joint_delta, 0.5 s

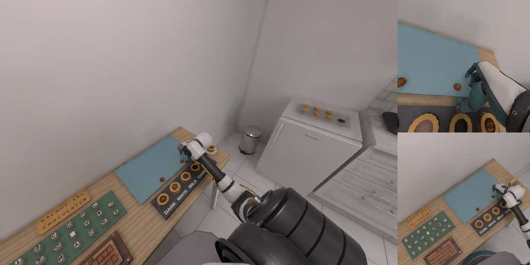R joints 9 24 106 27 -74 20, 496 -311 48, 3 25 -97, 99 -15 -1, 38, tips 15 10 115, 15 84 116, 6 44 74, -10 40 66, -21 39 59. Torso joints 399. Base. Camera 62 -59 661, 58 -49 -65, -64 -77 1

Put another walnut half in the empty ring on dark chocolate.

R510488473482513493501t501501501i500500500m500500500r500500500l500500500 B500500500
